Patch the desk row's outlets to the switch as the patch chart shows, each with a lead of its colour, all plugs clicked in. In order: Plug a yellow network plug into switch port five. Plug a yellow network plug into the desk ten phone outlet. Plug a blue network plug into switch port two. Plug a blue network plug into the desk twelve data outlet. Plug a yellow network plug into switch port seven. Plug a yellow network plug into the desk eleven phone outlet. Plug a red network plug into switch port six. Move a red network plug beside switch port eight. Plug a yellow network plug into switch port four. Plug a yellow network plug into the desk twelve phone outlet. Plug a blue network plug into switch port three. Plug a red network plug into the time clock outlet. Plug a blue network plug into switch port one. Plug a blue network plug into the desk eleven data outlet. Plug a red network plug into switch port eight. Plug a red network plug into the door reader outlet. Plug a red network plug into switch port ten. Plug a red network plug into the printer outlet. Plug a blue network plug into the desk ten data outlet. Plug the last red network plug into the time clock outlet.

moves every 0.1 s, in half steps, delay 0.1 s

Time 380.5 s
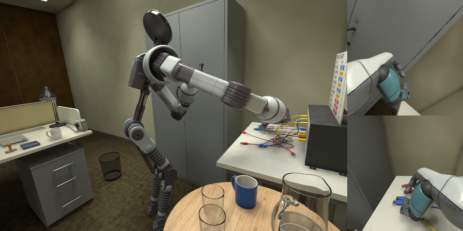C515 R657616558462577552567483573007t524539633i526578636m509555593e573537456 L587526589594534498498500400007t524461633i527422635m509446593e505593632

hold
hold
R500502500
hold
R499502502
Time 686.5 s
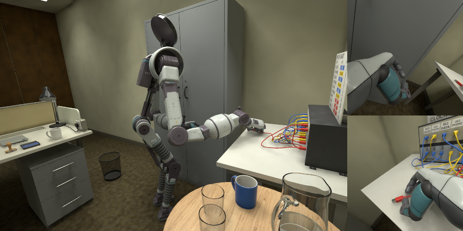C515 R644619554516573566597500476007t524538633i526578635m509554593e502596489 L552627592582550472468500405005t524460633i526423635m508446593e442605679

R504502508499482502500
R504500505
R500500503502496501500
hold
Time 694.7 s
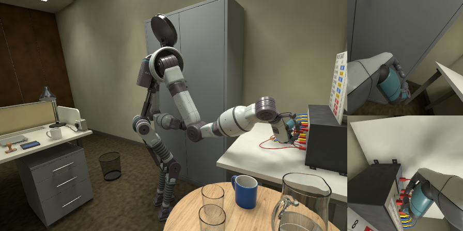C515 R648585449594511532486599507000t524544633i527572635m509556579e533597509 L552627592582550472468500405005t524460633i526423635m508446593e442605679

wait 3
R502500497500498500500
R503500495500496500500
R505498493
R507500493
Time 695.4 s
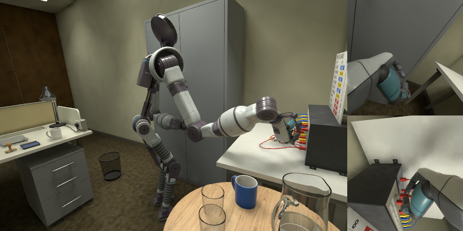C515 R648585448593511534486599506000t524544633i527572635m509556579e533596507 L552627592582550472468500405005t524460633i526423635m508446593e442605679

R510500492
R510500492
R507498493
R506500495
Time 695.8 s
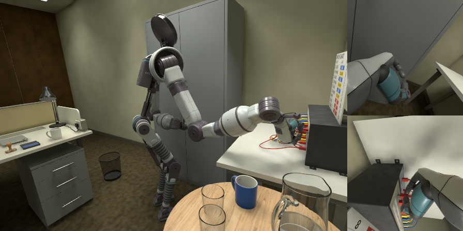C515 R650585447593511534486599507000t524544633i527572635m509556579e534595506 L551627592582550472468499405005t524460633i526423635m508446593e442605679

R505500496
hold
hold
hold
R503500495
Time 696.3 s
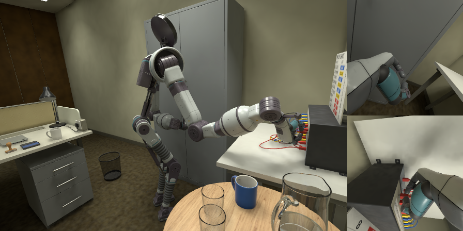C515 R650585447593511534486599507000t523544633i527572635m509556579e535595506 L552627592582550472468499405005t524460633i526423635m508446593e442605679

R506500495
R509498494
R510498492
R510498492
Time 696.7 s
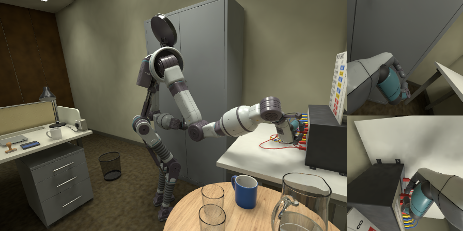C515 R651585447593511534486599507000t522544632i527572635m509556579e535595505 L551627592582550472468499405005t524460633i526423635m508446593e442605679

R513498492
R514498490
R514500490
hold
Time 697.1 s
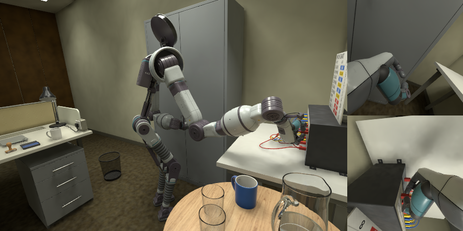C515 R652585446593511534486599507000t521544632i527572635m509556579e536594505 L551627592582550472468499405005t524460633i526423635m508446593e442605679

R508498496
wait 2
R505500496
R501500498
R499500502
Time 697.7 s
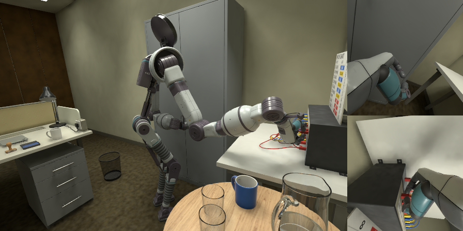C515 R652585446593511534486599507000t521544632i527572636m509556579e536594505 L552627592582550472468499405005t524460633i526423635m508446593e442605679

R496500502
R495500504
Rt507518491m500500499
hold
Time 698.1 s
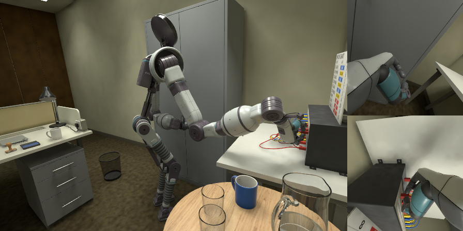C515 R652585446593511534486599507000t522544633i527572636m509556579e536594505 L552627592582550472468500405005t524460633i526423635m508446593e442605679

hold
R500500500
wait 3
Rt503511495i502488494
Rt500502499i500498499
Rt500499500i500501500
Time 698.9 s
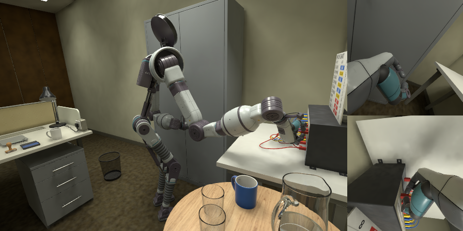C515 R652585446593511534486599506000t523544633i527572636m509556578e536594505 L552627592582550472468499405005t524460633i526423635m508446593e442605679

hold
Rt501499500i500501500
Rt501499500i500501500
Rt500495500i499504500
Rt501494500i499506499m500499506
Rm500498509
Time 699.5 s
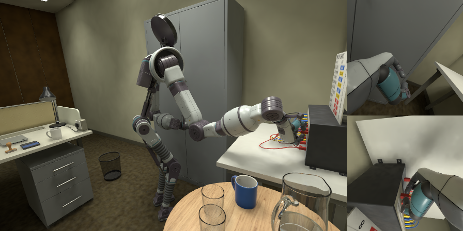C515 R652585446593511534486599506006t523540633i526576636m509555578e536594505 L552627592582550472468500405005t524460633i526423635m508446593e442605679

Rt501499501i500502500m500498509
Rm500500508
hold
R497500498m500501504
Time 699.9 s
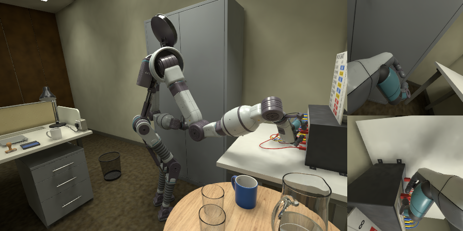C515 R652585446593511534486599506009t524537634i526579636m509554590e536594505 L552627592582550472468500405005t524460633i526423635m508446593e442605679

R489500492
R479500485
R470498484
R461494493
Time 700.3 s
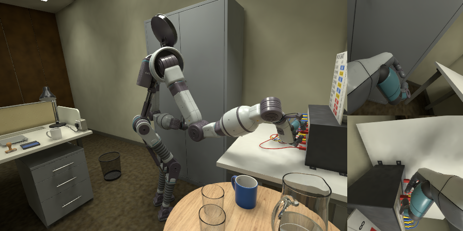C515 R649585444593511534486599506009t524537634i526579636m509554593e534595504 L552627592582550472468499405005t524460633i526423635m508446593e442605679

R450488509
R440478526e439518494
R433466541e403518471
R427456549e397516470
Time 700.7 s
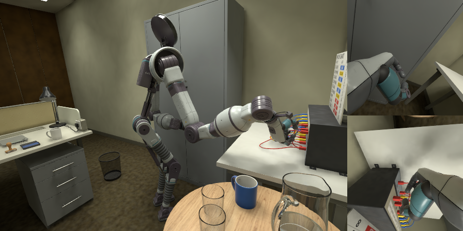C515 R637581447594512533485599506009t524537634i526579636m509554593e520599503 L552627592582550472468499405005t524460633i526423635m508446593e442605679

R427452556e408512478
R435454562e435510496
R444462559e442506496
R456470550503496500500e441500486
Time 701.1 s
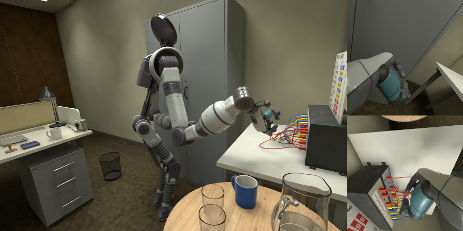C515 R622571459594512533485599506009t524537634i526579636m509554593e504601501 L551627592582550472468500405005t524460633i526423635m508446593e442606679

R469480534e459498489
R482490519
R493498510
hold
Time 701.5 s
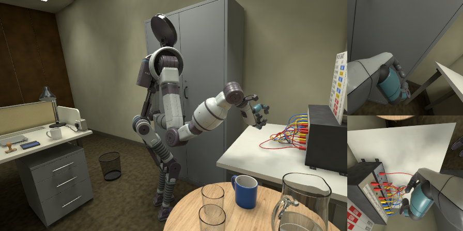C515 R616567466593512534485599507009t524537634i526579636m509554593e498601500 L551627592582550472468500405005t524460633i526423635m508446593e442605679

R500500500
hold
hold
hold
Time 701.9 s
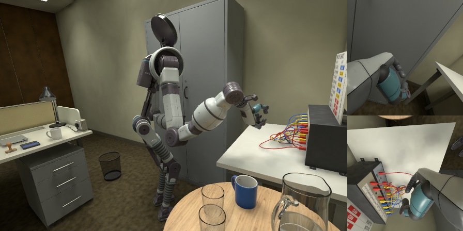C515 R616567466593511534485599507009t524537634i526579636m509554593e498601500 L552627592582550472468500405005t524460633i526423635m508446593e442605679

hold
hold
hold
hold
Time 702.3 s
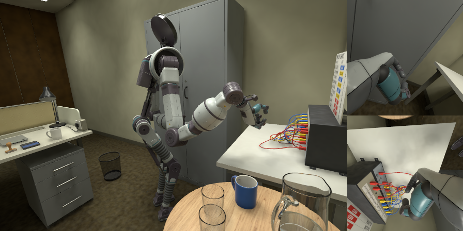C515 R616567466593511534485599507009t524537634i526579636m509554593e498601500 L552627592582550472468500405005t524460633i526423635m508446593e442605679

hold
hold
hold
hold
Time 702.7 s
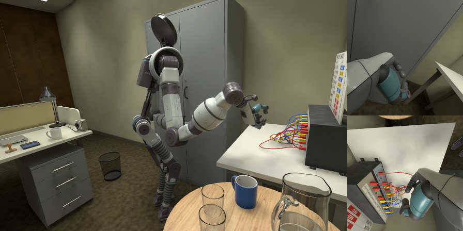C515 R616567466593511534485599507009t524537634i526579636m509554593e498601500 L552627592582550472468500405005t524460633i526423635m508446593e442605679

done
